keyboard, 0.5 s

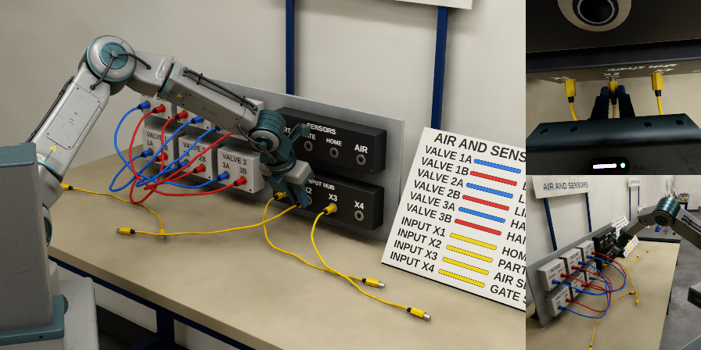R 75 768 1812, 33 87 38, 77 -1 -64, 14. Base. Camera 847, 0 36 93, 100 1 0

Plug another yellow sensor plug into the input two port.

> d9 w11 x13
